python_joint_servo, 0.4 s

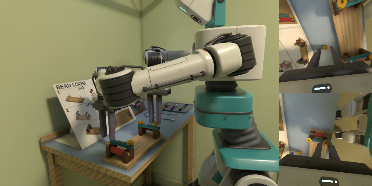R joints 93 6 -94 112 -88 86 -147, 299 38 96, 0 0 -100, -95 30 0, 24. L joints 75 28 -80 90 77 -93 124, 489 114 45, 0 0 -100, -89 45 0, 43. Torso joints 336. Base. Camera 165 774 358, 26 -95 -18, -97 -26 -4
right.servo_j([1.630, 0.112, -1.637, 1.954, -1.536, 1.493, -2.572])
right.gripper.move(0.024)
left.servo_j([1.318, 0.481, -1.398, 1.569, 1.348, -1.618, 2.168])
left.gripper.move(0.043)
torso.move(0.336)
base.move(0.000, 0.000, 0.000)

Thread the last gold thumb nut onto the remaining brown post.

right.servo_j([1.630, 0.111, -1.637, 1.953, -1.535, 1.494, -2.572])
right.gripper.move(0.000)
left.servo_j([1.279, 0.475, -1.418, 1.555, 1.308, -1.584, 2.162])
